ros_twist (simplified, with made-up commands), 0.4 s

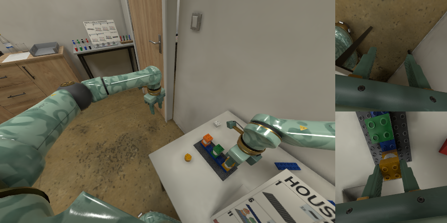R 420 -161 846, 0 0 -100, 76 -65 0, 31. L 588 236 853, 1 0 -100, 94 -34 1, 52. Base. Camera 173 26 1302, 66 23 -71, 32 -95 0

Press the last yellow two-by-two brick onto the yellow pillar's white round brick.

right_twist: {linear: {x: -0.003, y: 0.000, z: -0.018}, angular: {x: 0.00, y: 0.00, z: 0.00}}
right_gripper: {position: 0.021}
left_twist: {linear: {x: 0.000, y: 0.000, z: 0.000}, angular: {x: 0.00, y: 0.00, z: 0.00}}
left_gripper: {position: 0.052}
cmd_vel: {linear: {x: 0.000, y: 0.000}, angular: {z: 0.000}}
